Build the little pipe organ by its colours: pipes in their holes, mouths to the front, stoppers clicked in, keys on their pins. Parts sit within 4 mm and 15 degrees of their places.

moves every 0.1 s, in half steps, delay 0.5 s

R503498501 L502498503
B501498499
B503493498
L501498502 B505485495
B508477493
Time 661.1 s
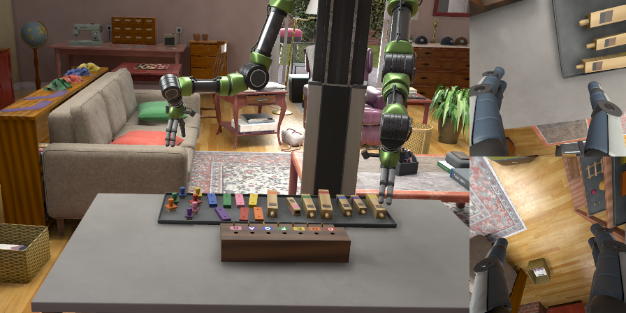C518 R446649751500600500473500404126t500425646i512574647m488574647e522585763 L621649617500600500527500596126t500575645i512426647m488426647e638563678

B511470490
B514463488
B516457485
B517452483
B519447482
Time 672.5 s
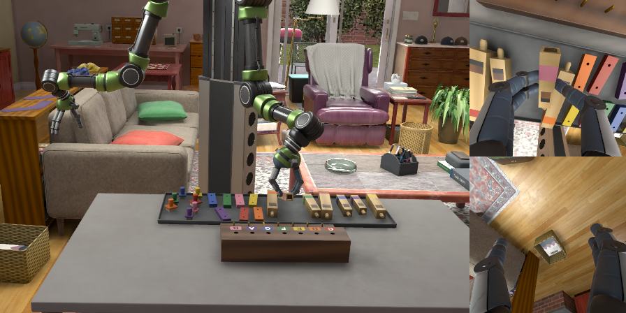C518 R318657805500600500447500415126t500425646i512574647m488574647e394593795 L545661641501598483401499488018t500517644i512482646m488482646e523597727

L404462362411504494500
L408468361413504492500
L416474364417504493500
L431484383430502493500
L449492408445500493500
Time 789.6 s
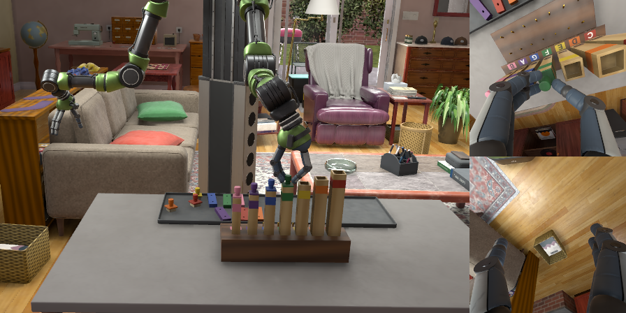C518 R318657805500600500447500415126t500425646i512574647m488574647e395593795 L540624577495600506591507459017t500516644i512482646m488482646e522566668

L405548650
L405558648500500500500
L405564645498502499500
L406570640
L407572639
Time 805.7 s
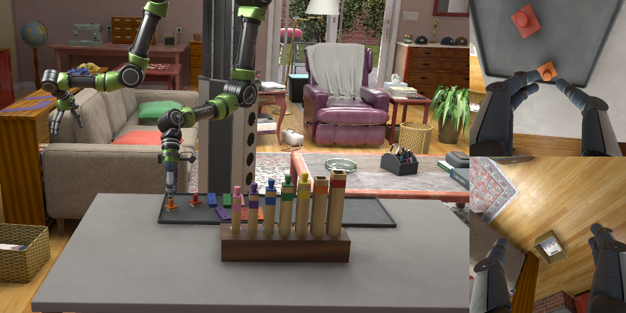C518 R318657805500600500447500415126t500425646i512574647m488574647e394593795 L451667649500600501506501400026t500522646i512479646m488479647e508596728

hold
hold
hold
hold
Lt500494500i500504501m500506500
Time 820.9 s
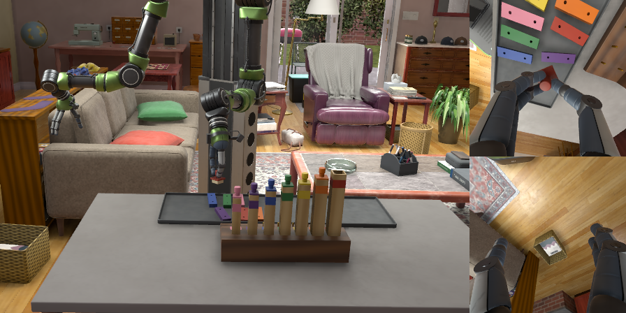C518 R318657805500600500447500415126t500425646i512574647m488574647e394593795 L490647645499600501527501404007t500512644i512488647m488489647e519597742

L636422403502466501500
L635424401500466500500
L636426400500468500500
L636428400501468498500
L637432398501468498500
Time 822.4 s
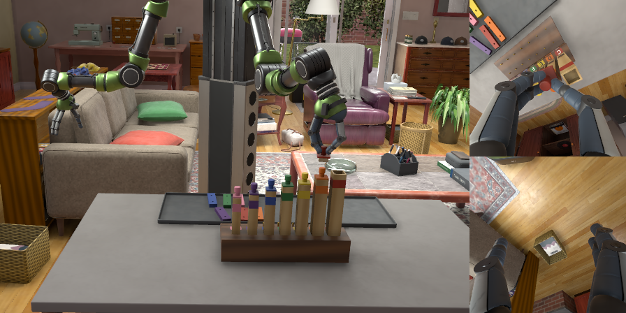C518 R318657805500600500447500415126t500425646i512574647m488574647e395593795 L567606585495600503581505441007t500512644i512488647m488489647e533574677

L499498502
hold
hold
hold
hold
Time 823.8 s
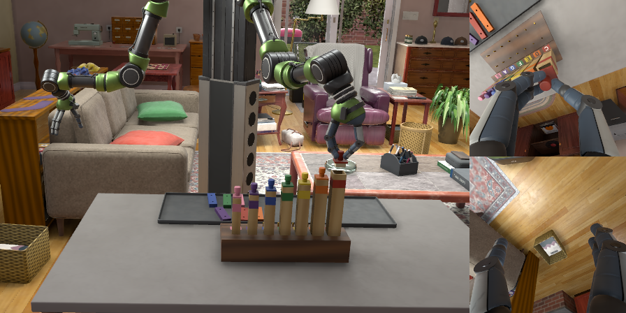C518 R318657805500600500447500415126t500425646i512574647m488574647e395593795 L575607578495600502585505448006t500512645i512488647m488489647e538563668

L500518503
hold
L500506503
hold
hold
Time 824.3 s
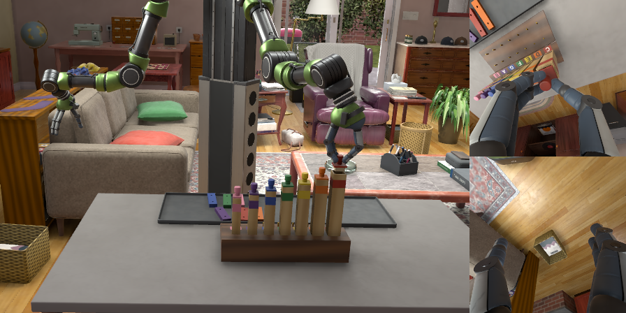C518 R318657805500600500447500415126t500425646i512574647m488574647e395593795 L575610578494600504587507451006t500512645i512488647m488489647e538562667

hold
L500512503t500485494i500515493m500514494
L500524503t500481491i500518491m500518491
L500536503i500519490
L500536503t500480490i500519491
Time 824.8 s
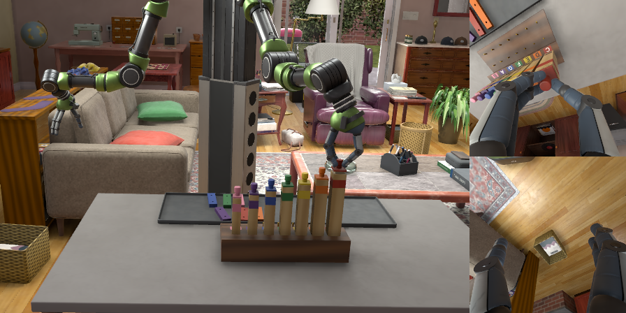C518 R318657805500600500447500415126t500425646i512574647m488574647e395593795 L575613578494600504587507452006t500512645i512488647m488489647e538563667

L499536504
Lt500479490i500517493m500517493
L500522503
L500512503
L500510503
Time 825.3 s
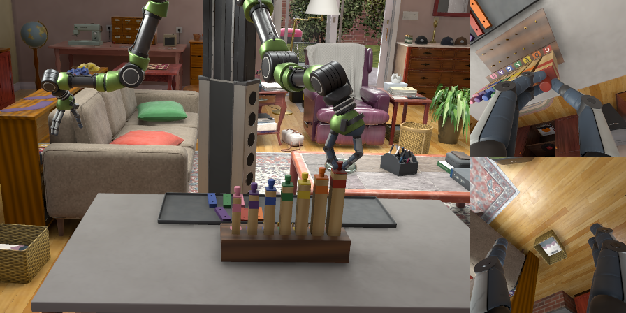C518 R318657805500600500447500415126t500425646i512574647m488574647e395593795 L575615578494600503587507452005t500512644i512489646m488490646e538562667

hold
hold
hold
L501510506t500485493i500514495m500513495
Lt500495498i500505498m500505498
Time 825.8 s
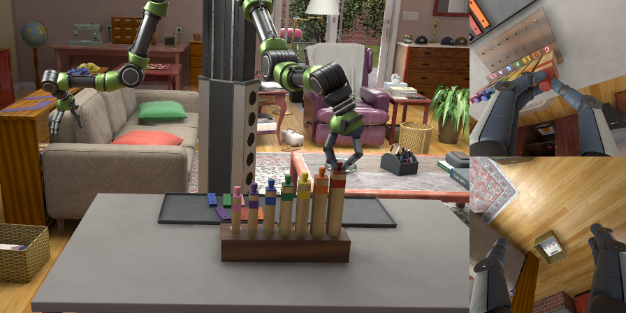C518 R318657805500600500447500415126t500425646i512574647m488574647e394593795 L575615578495600503587506452005t500511644i512489646m488490646e538562667

Lt500501500i500499500m500499500
L500508503t500502500i500498500m500498500
L499498504t500503500i500497500m500497500
L498480506500498500500t500503500i500496500m500496500
L495454519500496500500t500508501i500492500m500491500
L488432539497494500500t500508501
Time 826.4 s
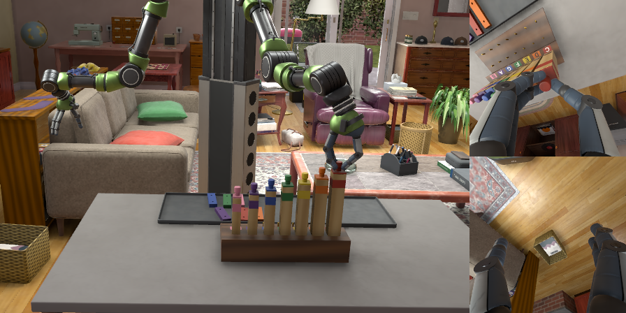C518 R318657805500600500447500415126t500425646i512574647m488574647e394593795 L575615578494600503587506452006t500512644i512488646m488489646e538562667

L467436574497490500500t500505501i500496500m500495500
L446458606496486499500t500501501
L422498625497484497500
L407534630498482499500
L398566626498482499500
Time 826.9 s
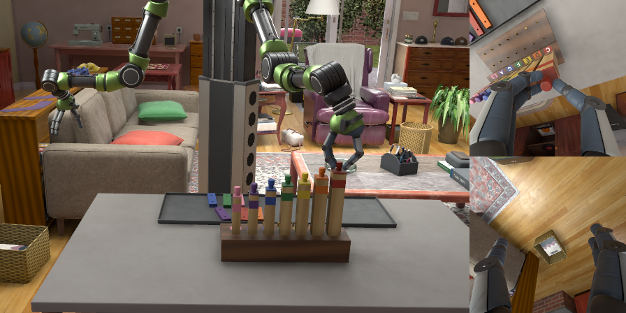C518 R318657805500600500447500415126t500425646i512574647m488574647e395593795 L574614578494600503588507452017t500518644i512483646m488484646e538563668

L396588619497480500500
L395602610497480500500
L396610606496480499500
L398616600496482499500
L399620596496482499500
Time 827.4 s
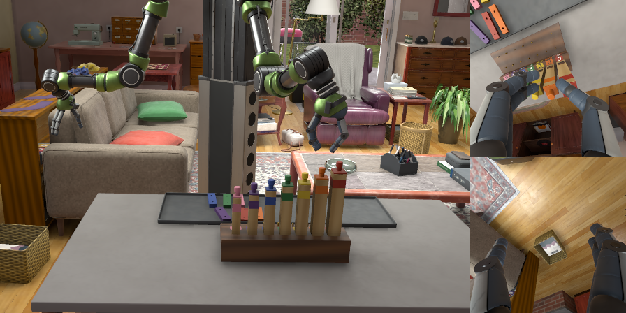C518 R318657805500600500447500415126t500425646i512574647m488574647e395593795 L564608596495600500591505460026t500522646i512479646m488479646e531578682

L401624590497482500500
L403626585497480497500
L404630584498480499500
L406632581496480499500
L409636578496482499500
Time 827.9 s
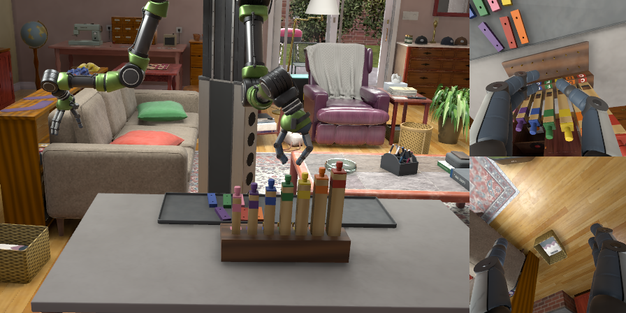C518 R318657805500600500447500415126t500425646i512574647m488574647e395593795 L544626616496600497596503472026t500522646i512479646m488479646e521592706

L417634571496482499500
L431616557497486500500
L451592543497488500500
L471556525
L487530513
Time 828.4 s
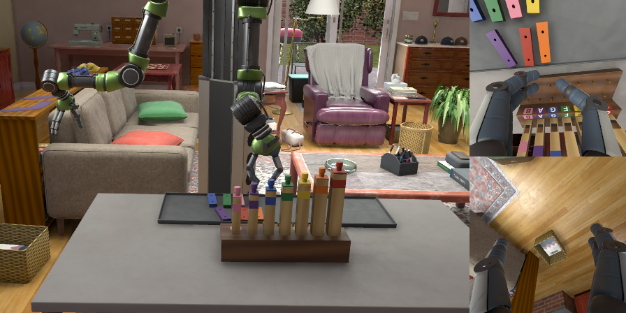C518 R318657805500600500447500415126t500425646i512574647m488574647e394593795 L525651632498600494599501484026t500522646i512479646m488479646e516596724

hold
hold
hold
hold
hold
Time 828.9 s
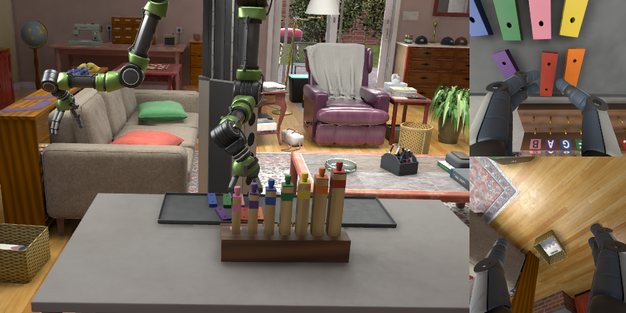C518 R318657805500600500447500415126t500425646i512574647m488574647e394593795 L512672643500600492600500493026t500522646i512479646m488479646e516597730

hold
L503500500
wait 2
L506508499t500506500i500495500m500495500
L507514498
L510522498
L510524498i500498500
L507528498498502499500
L504528498
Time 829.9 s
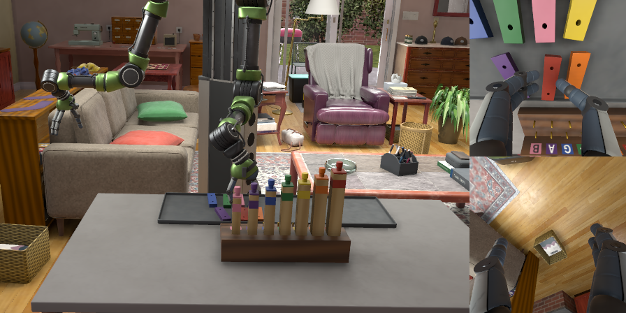C518 R318657805500600500447500415126t500425646i512574647m488574647e394593795 L512673643499600492600500494026t500522646i512479646m488479646e516597730

L502522501
hold
hold
hold
hold
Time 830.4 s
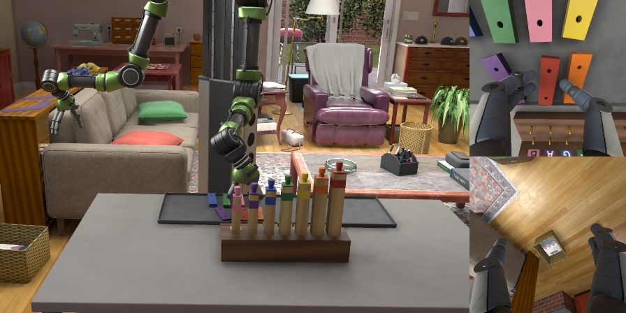C518 R318657805500600500447500415126t500425646i512574647m488574647e394593795 L513677643499600492600500494036t500528646i512474646m488474646e515597729

hold
L502502501t500495500i500504500m500504500
hold
L503502500t500495500i500504500m500505500
Lt500496500i500504500m500505500
Lt500497500i500504500
Lt500499500i500504500m500499500
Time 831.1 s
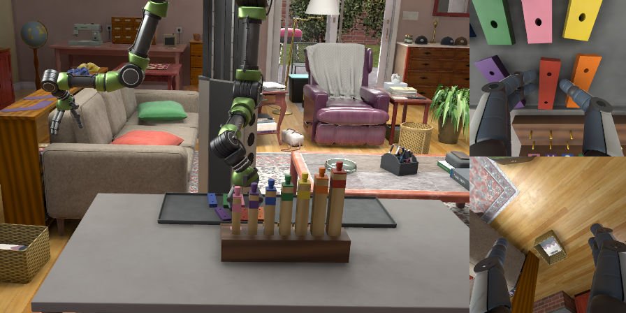C518 R318657805500600500447500415126t500425646i512574647m488574647e394593795 L513680643500600491600499493036t500527646i512474646m488474646e515597728

L503492503t500495498i500502499m500503499
L504478501t500488495i500507498m500509497
L518454494500498500500t500482492i500512496m500515495
L534434484t500482493i500514496m500516495
L567432467499496502500
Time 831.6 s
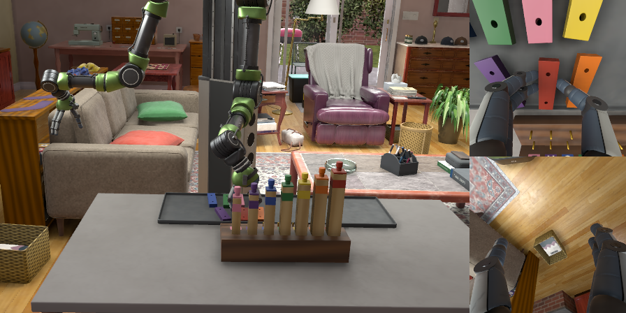C518 R318657805500600500447500415126t500425646i512574647m488574647e394593795 L513680642500600491600500493026t500522646i512478646m488479647e515597728

L599440450500496500500t500484494i500514495
L624454436500494500500
L638466428500494500500m500516494
L644478425498494499500
L647484424498494499500
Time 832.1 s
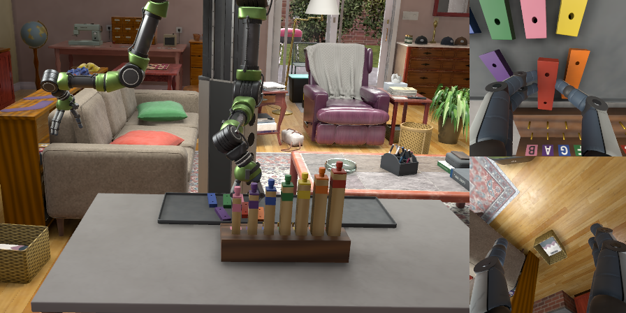C518 R318657805500600500447500415126t500425646i512574647m488574647e394593795 L516673641500600491600500494022t500519644i512479646m488479646e516597729

L648490423498494499500
L646494422498492499500
L643500419
L636506418498494499500
L612512429498494499500
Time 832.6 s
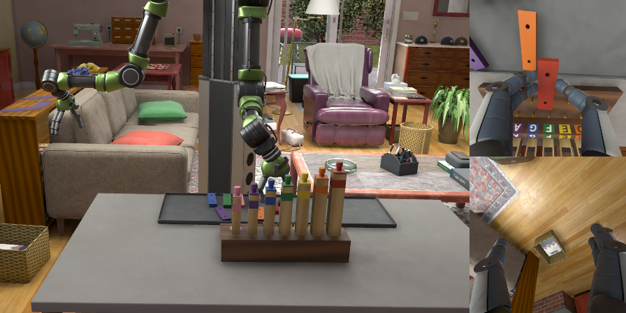C518 R318657805500600500447500415126t500425646i512574647m488574647e394593795 L539666629499600491600500497022t500519644i512479646m488480646e518596721

L582514443
L547510466
L524504484
hold
hold
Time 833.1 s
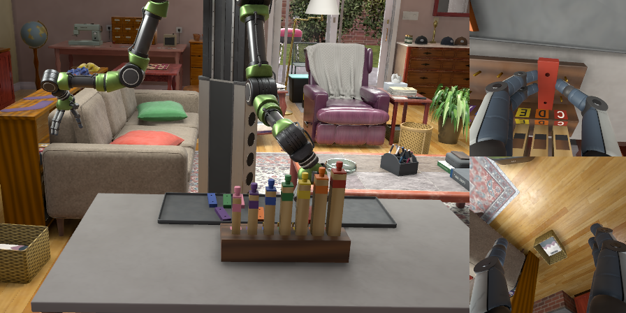C518 R318657805500600500447500415126t500425646i512574647m488574647e394593795 L565666613500600491600500501022t500519644i512479646m488480646e526590701

hold
hold
L500504500499502504500
L501510498498504509500
L500514500497504510500
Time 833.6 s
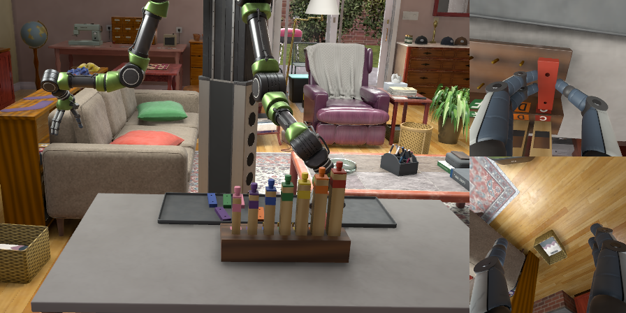C518 R318657805500600500447500415126t500425646i512574647m488574647e395593795 L574667607500600491600500503022t500519644i512479646m488480646e532583690

L502516501
L500518503499502504500
L500520503
L500522500
L500524503
L500518503
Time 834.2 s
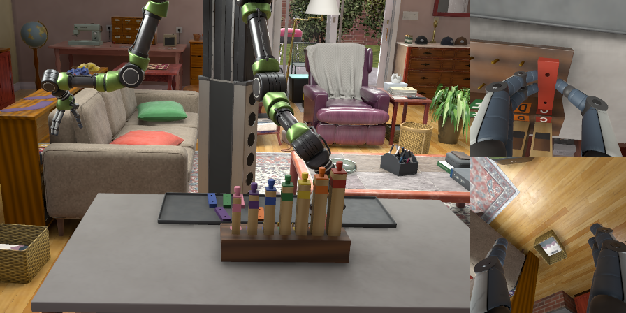C518 R318657805500600500447500415126t500425646i512574647m488574647e395593795 L574669607497599490600503502022t500519644i512479646m488480646e533583690

hold
hold
hold
hold
Lt500485495m500516494
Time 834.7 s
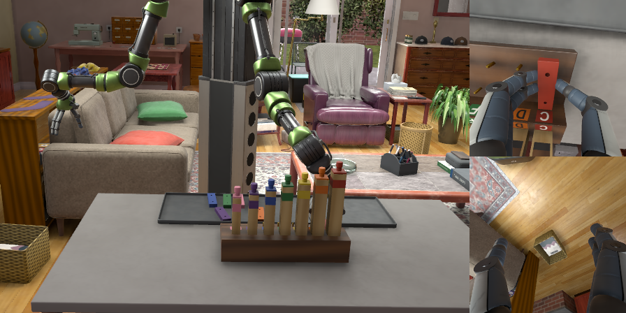C518 R318657805500600500447500415126t500425646i512574647m488574647e394593795 L573673607495599490600505501022t500519644i512479646m488480646e534581688

hold
L500500500t500492498i500507498m500508498
Lt500499499i500499500m500499500
Lt500501499i500498500m500498500
L499496502t500502499i500497500m500497500
L497488503
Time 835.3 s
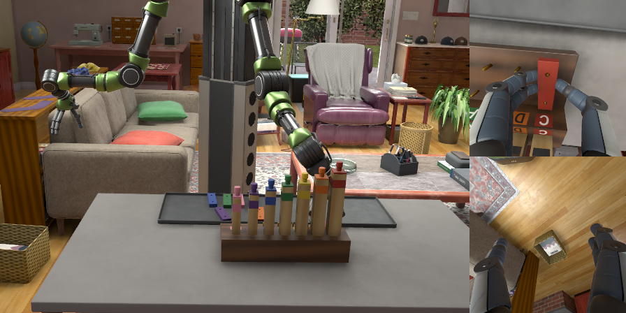C518 R318657805500600500447500415126t500425646i512574647m488574647e395593795 L573674607495599490600505501022t500519644i512479646m488480646e534581687

L497480503t500501500
L490468512i500501500
L477454528501500498500
L451452553504500498500t500502501i500501500
L420458579505500497500i500499500m500499500
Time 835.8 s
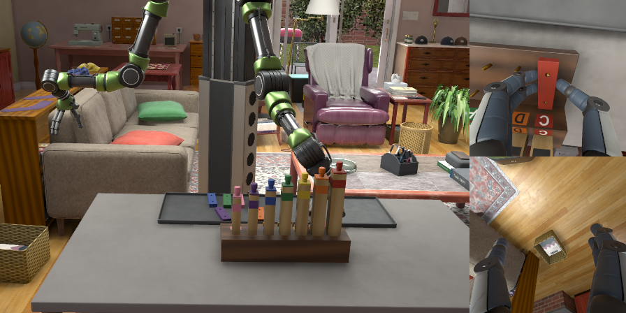C518 R318657805500600500447500415126t500425646i512574647m488574647e395593795 L573674607495599490600505501027t500521644i512477646m488477646e534581687

L393470600507500498500t500502501i500499501
L375484612507500498500t500502501
L367496615508500496500
L363506614510498498500
L364514613510498498500
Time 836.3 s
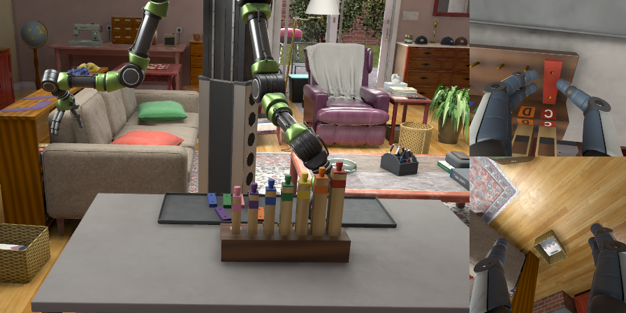C518 R318657805500600500447500415126t500425646i512574647m488574647e395593795 L570669610496599490600504501029t500523644i512477646m488476646e531586694

L366524607510498498500
L381532596
L407536576507500498500
L438532552
hold
